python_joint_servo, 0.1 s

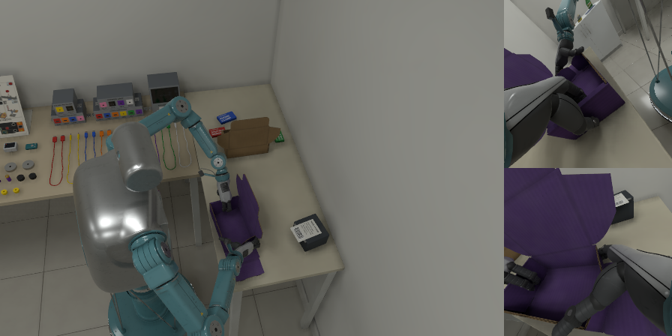R joints 31 51 -64 113 23 -25 107, 422 -80 840, -2 86 -51, 96 -13 -26, 96, tips 25 -34 109, 20 125 110, 4 126 112. L joints 96 35 -129 97 -45 22 110, 424 99 828, -1 -6 -100, 1 100 -6, 15, tips 14 -30 124, 21 -59 124, 5 -61 124. Torso joints 316. Base. Camera 60 -867 2387, 28 56 -78, 92 -38 6
right.servo_j([0.533, 0.883, -1.110, 1.974, 0.406, -0.433, 1.872])
right.gripper.move(0.096)
right.move_thumb(0.025, -0.034, 0.109)
right.move_index(0.020, 0.125, 0.110)
right.move_middle(0.004, 0.126, 0.112)
left.servo_j([1.678, 0.609, -2.251, 1.688, -0.783, 0.379, 1.926])
left.gripper.move(0.015)
left.move_thumb(0.014, -0.030, 0.124)
left.move_index(0.021, -0.059, 0.124)
left.move_middle(0.005, -0.061, 0.124)
torso.move(0.316)
base.move(0.000, 0.000, 0.000)

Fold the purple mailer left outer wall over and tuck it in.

right.servo_j([0.500, 0.870, -1.091, 1.961, 0.354, -0.419, 1.871])
right.move_thumb(0.015, -0.027, 0.113)
right.move_index(0.021, 0.124, 0.112)
right.move_middle(0.004, 0.125, 0.112)
left.servo_j([1.489, 0.732, -2.038, 1.647, -0.703, 0.466, 1.704])
left.gripper.move(0.000)
left.move_thumb(0.019, -0.056, 0.114)
left.move_index(0.020, -0.048, 0.120)
left.move_middle(0.005, -0.056, 0.122)
